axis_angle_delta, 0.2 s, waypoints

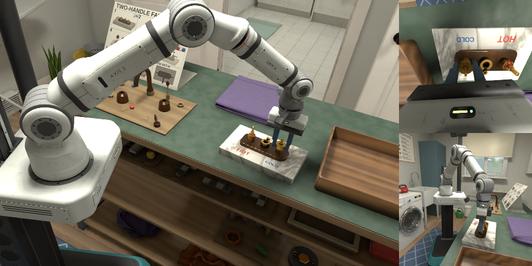R 678 230 75, 0 0 -100, -93 38 0, 32. Base. Camera 461 -622 753, -5 79 -61, 99 10 6

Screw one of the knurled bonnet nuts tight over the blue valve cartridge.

position: -0.1 0.1 0.0; rotation: 0.02 0.01 -1.00 26.7; gripper: 0.0
base: 0.0 0.0 0.0
